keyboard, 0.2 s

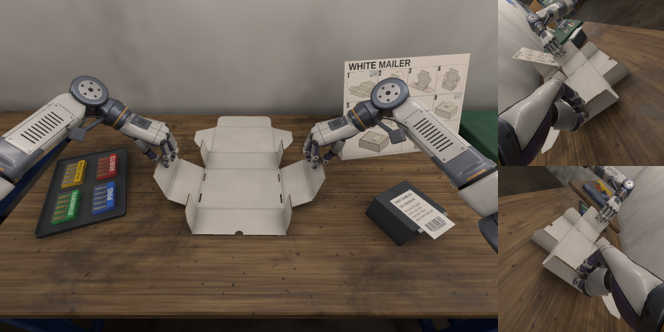R 178 442 454, -14 99 1, -99 -14 -4, 0, tips 16 38 124, 22 51 126, 4 51 125, -13 49 122, -27 48 109. L -224 443 458, 14 99 1, -99 14 7, 0, tips 16 -39 124, 21 -52 125, 5 -52 124, -13 -50 122, -28 -50 109. Base. Head 0 45. Camera 547, 0 71 71, 100 0 0

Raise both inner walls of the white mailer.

R> thumb 0 -11 2 index 2 8 1 middle 0 4 0 ring 0 6 1 little -2 4 1 L> z2 thumb -1 10 2 index 0 -6 1 middle 0 -4 0 ring 0 -5 1 little -1 -4 0
